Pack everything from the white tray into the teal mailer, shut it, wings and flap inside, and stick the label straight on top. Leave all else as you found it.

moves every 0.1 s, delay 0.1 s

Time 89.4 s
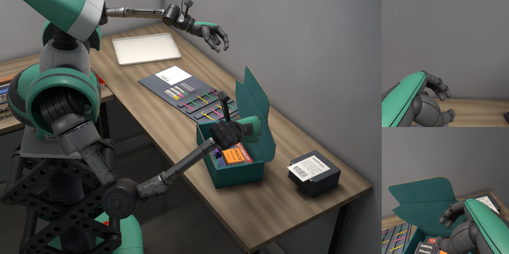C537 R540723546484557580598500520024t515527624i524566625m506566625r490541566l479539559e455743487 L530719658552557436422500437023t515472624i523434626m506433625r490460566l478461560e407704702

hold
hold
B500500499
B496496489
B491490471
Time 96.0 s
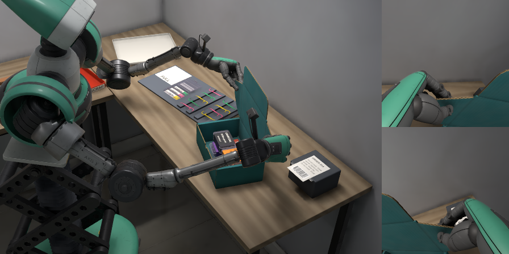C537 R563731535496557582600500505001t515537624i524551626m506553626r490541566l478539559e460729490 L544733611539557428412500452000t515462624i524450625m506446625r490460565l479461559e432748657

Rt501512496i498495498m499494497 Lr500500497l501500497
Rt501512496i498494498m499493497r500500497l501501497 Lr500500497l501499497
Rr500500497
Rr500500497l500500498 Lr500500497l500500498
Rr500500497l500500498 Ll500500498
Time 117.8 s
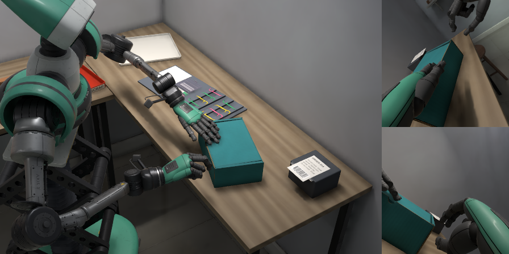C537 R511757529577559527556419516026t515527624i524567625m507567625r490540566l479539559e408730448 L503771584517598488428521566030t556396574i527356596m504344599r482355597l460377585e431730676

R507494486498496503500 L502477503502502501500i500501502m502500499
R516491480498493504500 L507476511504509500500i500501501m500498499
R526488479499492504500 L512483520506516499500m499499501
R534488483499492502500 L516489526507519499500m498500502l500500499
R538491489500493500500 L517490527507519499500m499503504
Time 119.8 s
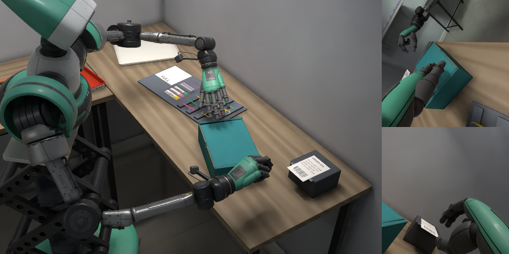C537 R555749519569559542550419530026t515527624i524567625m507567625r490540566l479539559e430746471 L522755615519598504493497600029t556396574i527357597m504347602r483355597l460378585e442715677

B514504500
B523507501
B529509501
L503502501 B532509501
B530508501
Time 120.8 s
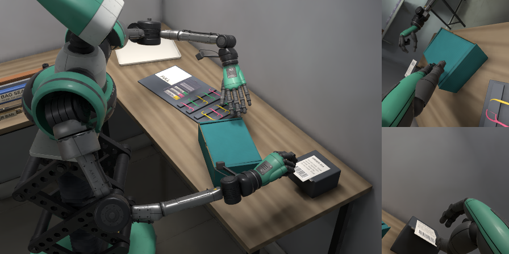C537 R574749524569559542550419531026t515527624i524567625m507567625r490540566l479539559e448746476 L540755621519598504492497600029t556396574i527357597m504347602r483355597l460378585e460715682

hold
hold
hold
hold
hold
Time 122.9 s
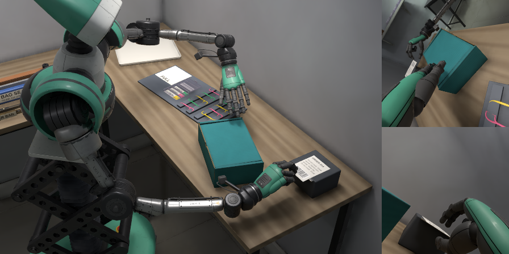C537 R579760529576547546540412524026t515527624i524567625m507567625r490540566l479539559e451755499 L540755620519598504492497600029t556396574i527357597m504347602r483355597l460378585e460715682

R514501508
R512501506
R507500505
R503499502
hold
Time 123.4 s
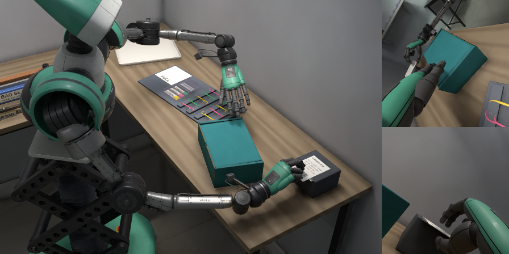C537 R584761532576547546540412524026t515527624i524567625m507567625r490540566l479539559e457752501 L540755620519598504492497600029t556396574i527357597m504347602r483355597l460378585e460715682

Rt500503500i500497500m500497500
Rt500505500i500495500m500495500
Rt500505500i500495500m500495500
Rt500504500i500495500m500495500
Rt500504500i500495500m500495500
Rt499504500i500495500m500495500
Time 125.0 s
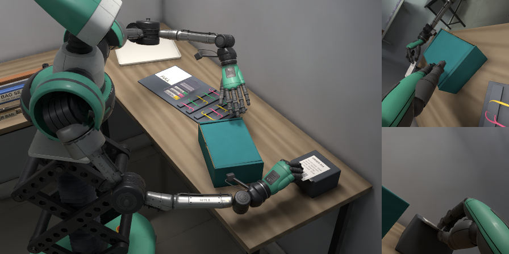C537 R584760531576546546539411524000t515540624i524552626m506553626r490540563l479539557e457752501 L540755620519598504492497600029t556396574i527357597m504347602r483355597l460378585e460715682

Rr500500497
Rr500500497l500500498
Rt501512496r500500497l500500498
R500500500i498493497l500500498
R501493501r500501497l500501498
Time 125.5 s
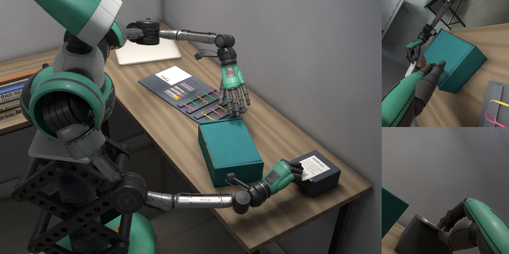C537 R584760532576546546539411524000t515540624i524552626m506552626r490540559l479540554e457752501 L540755620519598504492497600029t556396574i527357597m504347602r483355597l460378585e460715682

R502485502500501501500
R503479502
R502477501500501500500r500501499l500501499
R501475501
R500474501500501500500
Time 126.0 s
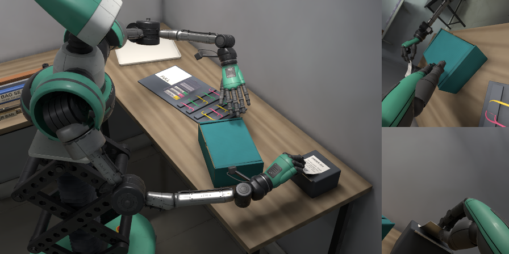C537 R585752532576547545540412524000t515541624i524551625m506552626r490541557l478541552e457751496 L540755620519598504492497600029t556396574i527357597m504347602r483355597l460378585e460715682

R499471500500502500500r499501499
R497469499500502500500
R490471502501502498500
R481478508501502497500
R469491519502502496500
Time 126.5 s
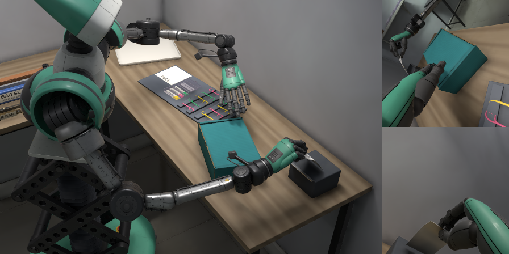C537 R583738533578546543540411522000t515541624i524551625m506552626r490542556l478542551e455748486 L540755620519598504492497600029t556396574i527357597m504347602r483355597l460378585e460715682

R460500527503503495500
R455502532502504497500
R454498533501506499500e479496474
R454496534500507501500e491484463
R454498534499509503500e496487475
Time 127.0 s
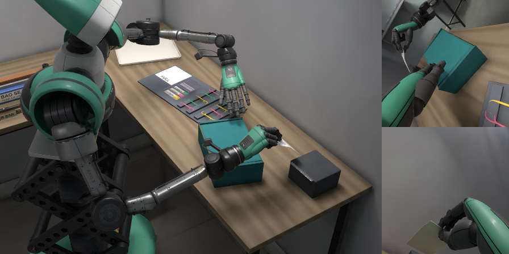C537 R562736547583541538537409517000t515541624i524551625m506552626r490542556l478542551e443750478 L540755621519598504492497600029t556396574i527357597m504347602r483355597l460378585e460715682

R454499533498509504500e496496491
R454498533498509504500e494506506
R455497533499509504500e491513516
R457496531499508503500e490516523
R465496526500506501500e490515522
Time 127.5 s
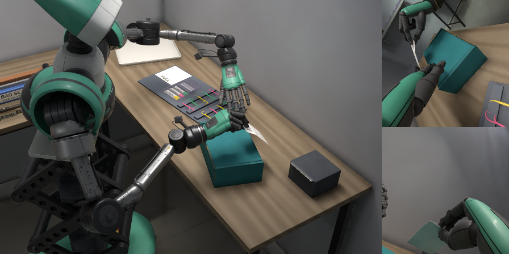C537 R539735564585547523545412512000t515541624i524551625m506552626r490542556l478542551e439753481 L540755620519598504492497600029t556396574i527357597m504347602r483355597l460378585e460715682

R475499519500504501500
R487499510
hold
hold
hold
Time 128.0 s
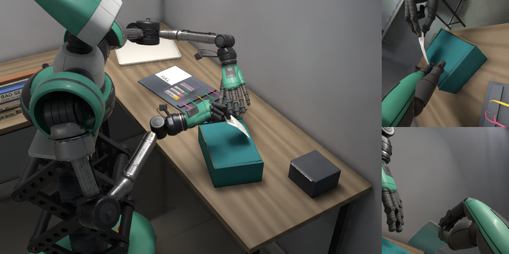C537 R530735570586548519547412510000t515541624i524551625m506552626r490542556l478542551e437756486 L540755620519598504492497600029t556396574i527357597m504347602r483355597l460378585e460715682

hold
R501507500500501501500t501510496i498493497m500493496r500501500 L500500496
R501514499500502502500 L501500491
R501518499500502502500 L502500488
R501518499500502501500 L502501486
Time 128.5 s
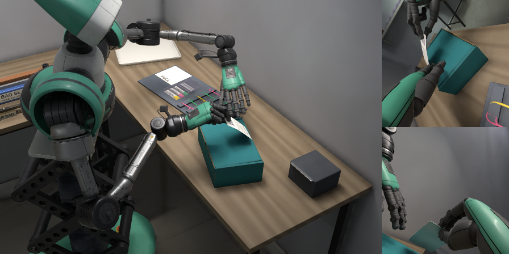C537 R530738570585549517548413509000t515540624i524551625m507552625r490543556l478542551e436757487 L540755618519598504492497600029t556396574i527357597m504347602r483355597l460378585e461716681

R499518499501502500500 L503504481
R497516499501501498500 L504507474499499499500
R495515498501500497500 L505508469
R495514498501500496500 L505509468
R496511499501500497500 L504510475
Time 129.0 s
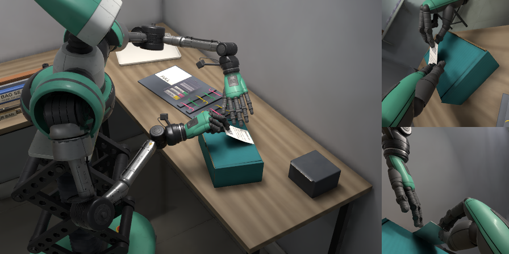C537 R529747569587546517546411507000t515540624i524551625m507552625r490543556l478542551e431758487 L542758605520598504492498600029t556396574i527357597m504347602r483355597l460378585e467720674

R497507500500500498500 L502512485
R499503500500500499500 L500513494l500500501
L500514498
L500514500
R500499500 L500514500500499500500
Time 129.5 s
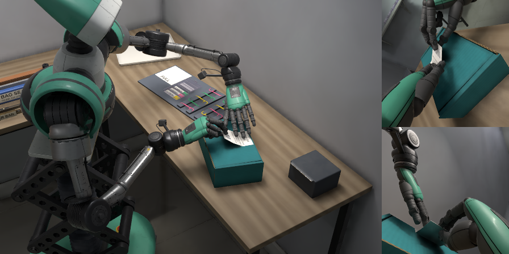C537 R529750569588545517544411507000t515540624i524551625m507551625r490543556l478542551e430758486 L543764601520598503492499600030t556396574i526355594m504346601r483355597l460377586e468723672

L499512500
Li501503503
Li502503504m500503504l500500499
R500499500 Li502505507
Rt502508497i499496498m499495497 Li502506508m500504505
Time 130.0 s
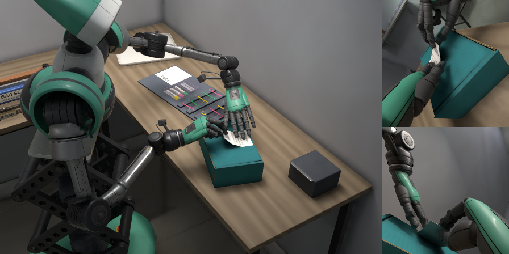C537 R529750569588545517544411507000t515540624i524551625m507551625r490543556l478542551e430758486 L543766601521598500491502600032t556396574i526353592m504344599r483355597l460378585e466724672

Rt501503499i500499499m500498499 L500507500i502506507m500504505
Rt500499500i500501500m500501500 L500508500i502507508m500504505
Rt500499500i500501500m500502500 Li502507508m500504505
Rt500499500i500502500m500502500 Li502507508
Rt500499499i500503500m500503500 Li502507509
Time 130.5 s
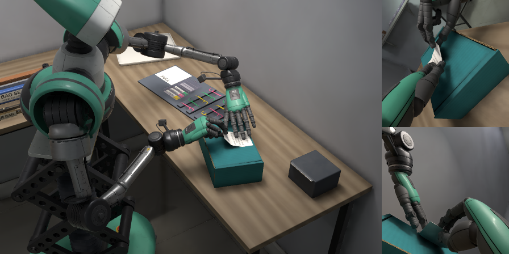C537 R529749569588545517544410507001t514536624i524552625m507553625r490543556l478542551e430758487 L543766600521598499491503600032t556396574i527354593m504344599r483355597l460377585e466724672

Rt501496499i500508500m500507500r500499501l500499501 Li502508509
Rt501494499i500509500m500509500r500500503l500498504 Li501508509
Rt501495499m499507500r500500504l500499503 Li501509510m500505505
Rt501497500i500504501r500499503l501498503 Lm500505505
Rr500497504l501499504 Lm500506506
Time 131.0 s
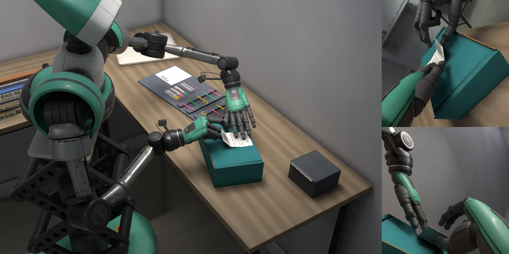C537 R529749569588544517544410507022t515526624i524562625m506562625r490542560l478540555e430758486 L543766600521598499491503600031t556396574i527355595m504345600r483355597l460377585e466724672

R496500498r500498504e500498495 Lm500507507
R492500497t501503500r500498503l500501503
R490499496t501505499r500500502l500500502 Li500508508m500507507
R488499496t500508499r500500502 Lm500507508
R487499495t499509498 Li499509509
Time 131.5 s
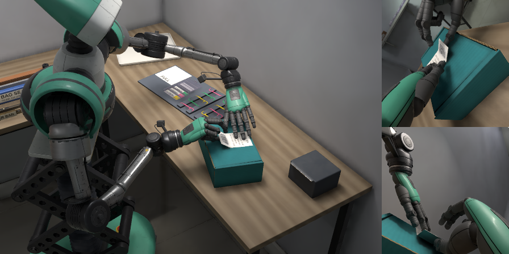C537 R526750568588544517544410507025t516522625i524563626m506563625r490540565l478539559e429757484 L543766600521598499492503600030t556396574i529355595m506346600r483355597l460377585e466724672

R485498495t499509498 Li497510510m498507508
R479497493t499509498 Lm496508509
R473497491t498510497 Li496510511m495508509
R471497490t498508498 Li495510511m495509510
R477500491t500501500 Li494510511m494509510
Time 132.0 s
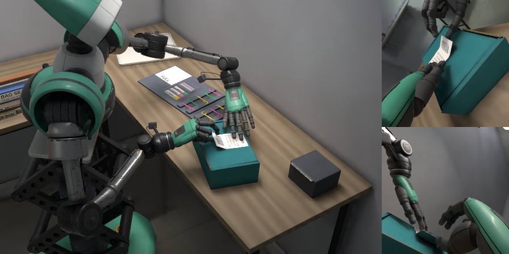C537 R515749564588544517543410507015t515532623i524563626m506563625r490540566l478539560e422755478 L542766599521598499493503600030t556396574i529356596m507345600r483355597l460377585e466724672

R489501495t500499501 Li494510510m494509510
Rt500499501
Lm495509509
Lm496508508
Li497510510
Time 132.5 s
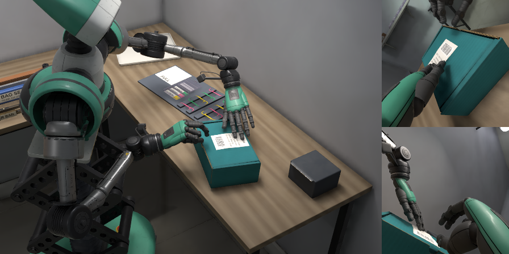C537 R512749563588544517544410507017t515531624i524563626m506563625r490540566l478539560e420754476 L542766599521598498493503600029t556396574i526356597m503346602r483355597l460377585e466724672

Lm497509509
R503501501
R504502501
Li498510510m498509509
R502501500
Li499510510
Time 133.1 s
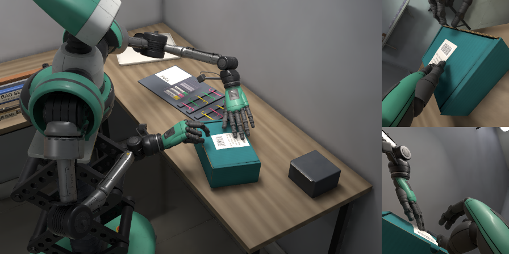C537 R512749563588544517544410507017t515531624i524563626m506563625r490540566l478539560e420754477 L542765599521598498493503600029t556396574i526357597m504347602r483355597l460377585e466724672

hold
R502499496t500495500i500505499m500505500 L502505504
R502495487t500489500i500510499m500511500 L502495503
R501491477t500485500i500515500m500515500 L498487502506498501500
R500489471t500488500e498479471 L488484498i500507506m500506505
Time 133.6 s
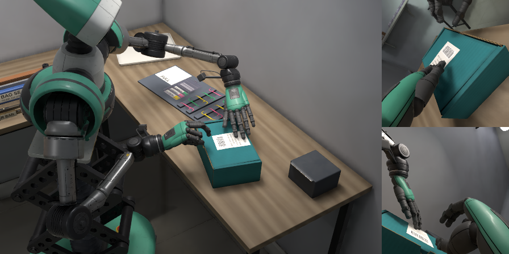C537 R513748558588545517544410507037t515521624i524573625m506573625r490540566l478539560e419751472 L542763600520598501492501600022t556396574i525364604m502353608r483355597l460377585e467723672

R499488469m500506500 L479487495i500505503m501502501
R499488471 L475495494i501494494m502494494
R499490474 L479505496i502490491e492497509
R500491477 L489511499i502491491m502494495
R500492479 L497514500m501496497
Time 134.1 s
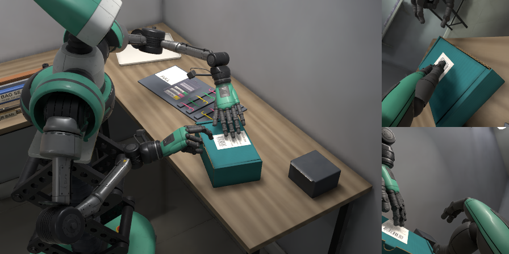C537 R512741543588544517544410507050t515514624i524579625m506579625r490540566l478539560e418739459 L533763598520598504491498600028t556396574i527358598m504348603r483355597l460377585e464721676

R500492480 L500514500i500498498
R500494485 L500511500
R500497492 L500507500i500500501m500501501
hold
Li501501501m501501501
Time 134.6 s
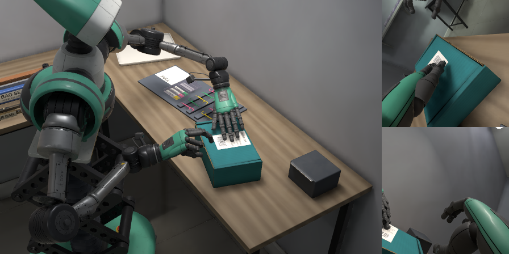C537 R512739538588544517544410507050t515514624i524579625m506579625r490540566l478539560e418732453 L533766598521598502491500600031t556396574i526355595m503344599r483355597l460377585e463722676

Li501502502
Lm501502502
Lm501503503
R499500499 Li500502503m501504504
Li500503503m502505505
R499500499 Li501502502m502504504
Li501501501m502504504
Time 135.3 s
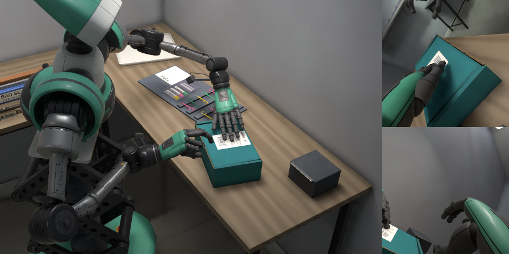C537 R512739538588544517544410507050t515514624i524579625m506579625r490540566l478539560e417732453 L533766598521598501491500600030t556396574i526356596m504346600r483355597l460377585e463722676

Li501502502m502503503
L500502501i500503503m502502503
L499495500
L497487500m501503504
L485487497i500503503m501505506
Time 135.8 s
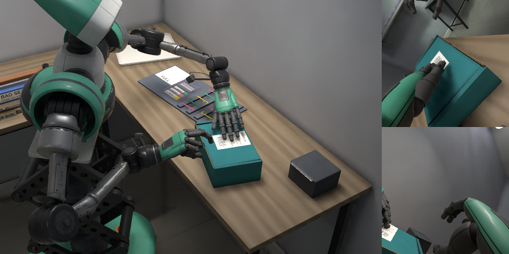C537 R512740538588544517544410507050t515514624i524579625m506579625r490540566l478539560e417732453 L533764598520598503491499600028t556396574i527358598m505347602r483355597l460377585e463722676

R500499500 L473492494i500499499m499501501
L473503494501500500500m499498498
L483511496i500498498
L493517498
L498517500
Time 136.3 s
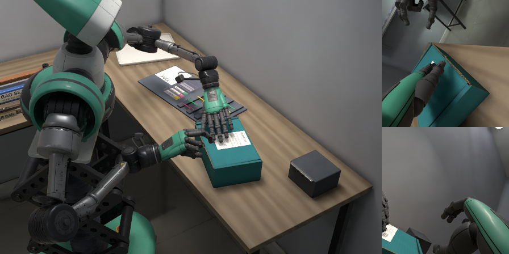C537 R512739538588544517544410507050t515514624i524579625m506579625r490540566l478539560e417731453 L523765595521598504491498600029t556396574i527357597m504346601r482355597l460377585e459722680

L500513501
Lm501503504
Li501502503m502504505
Lm502505506
L500504500i502503504
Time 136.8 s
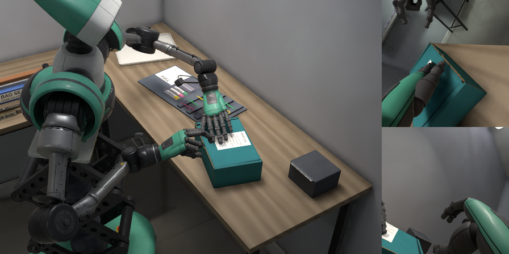C537 R512739538588544517544410507050t515514624i524579625m506579625r490540566l478539560e417731453 L523767595521598500491501600032t556396574i526354593m503343597r482355597l460377585e457722680

L500497499i502504505m502506507
L501488500i502505506m503506507
L511486502m503506507
L523488505i500502502m502505505
L523499505i499499499m499499499
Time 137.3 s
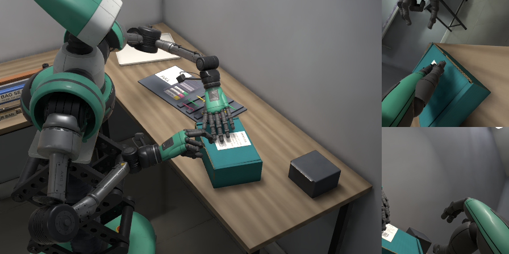C537 R512739537588544517544410507050t515514624i524579625m506579625r490540566l478539560e417732453 L528762596520598503491498600026t556396574i528359599m506350605r482355597l460377585e461721678

L515510504i499498498m498497497
L506517502
L502518501m499499499
L500515500i500500499
L500512500i500501501
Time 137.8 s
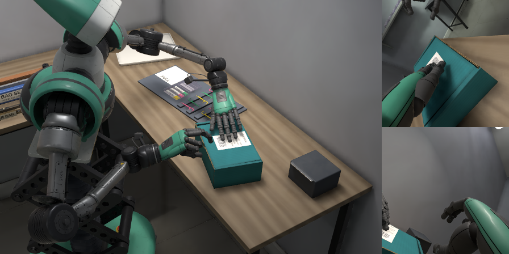C537 R511739538588544517544410507050t515514624i524579625m506579625r490540566l478539560e417731453 L531767598521598501491501600032t556396574i526353593m504343597r482355597l460377585e461723677

Li501503504
Li501503504
Rt500498500i500502500m500502500 L499506499i501504505m500505506
Rt500493500i500508500m500507500 L499498499i501505506m500506507
Rt500487500i500513500m500513500 L499488500i501506507m500506507
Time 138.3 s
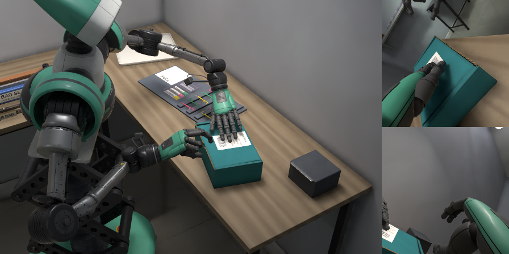C537 R512739538588544517544410507055t515512624i524582625m506582625r490540566l478539560e417732453 L531766597521598500492502600032t556396574i526354594m504344598r482355597l460377585e461723677

Rt500485500i500515500m500515500 L499479505i502506507m500505507
L496473513m500505506
L491474527i500499499m500500501e488480518
L487478540i499497497m500498498
L485480548m500498497
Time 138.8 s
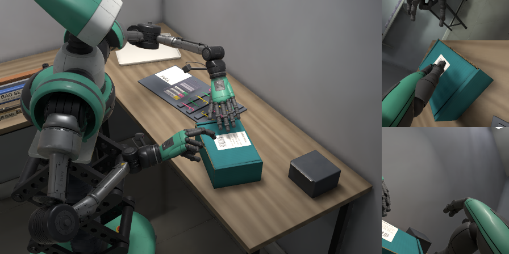C537 R512739537588544517544410507085t514497624i524597626m506597625r490540566l478539560e417731453 L528755607521598504491498600028t556396574i527358598m504348604r482355597l460377585e457716683

L484482549m500499498
L485482548
L485483545
L488486537
L491490528
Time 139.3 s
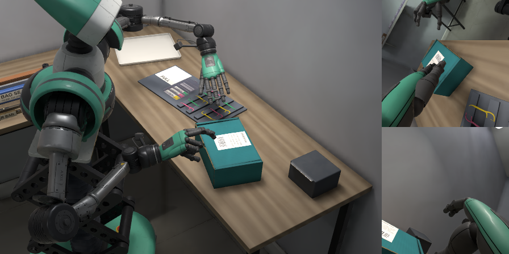C537 R512739538588544517544410507085t514497624i524597626m506597625r490540566l478539560e417731453 L521746630521598504491498600029t556396574i527357597m504347602r482355597l460377585e441703694

L496495515501501500500
hold
L500500500
hold
hold
hold
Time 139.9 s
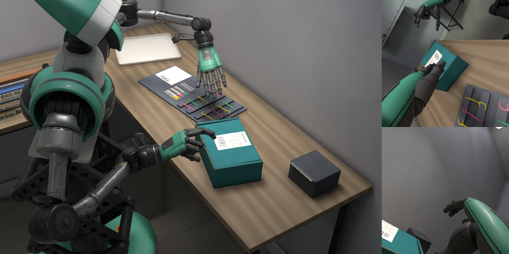C537 R512739538588544517544410507085t514497624i524597626m506597625r490540566l478539560e417731453 L520745634521598504491497600029t556396574i527357597m504347602r482355597l460377585e438701695

hold
R499499501
hold
hold
hold
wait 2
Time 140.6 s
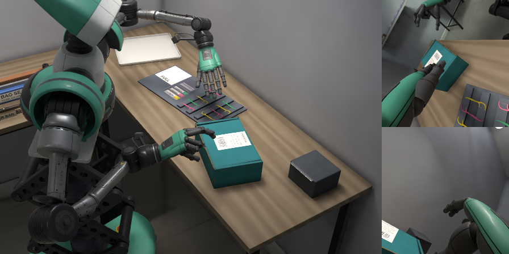C537 R512739538588544517544410507085t514497624i524597626m506597625r490540566l478539560e417731453 L520745634521598504491497600029t556396574i527357597m504347602r482355597l460377585e438701695

hold
hold
hold
hold
hold
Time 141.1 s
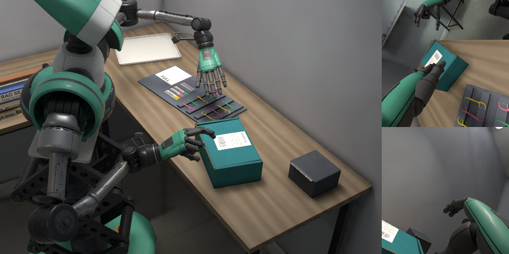C537 R512739538588544517544410507085t514497624i524597626m506597625r490540566l478539560e417731453 L520745634521598504491497600029t556396574i527357597m504347602r482355597l460377585e438701695

done
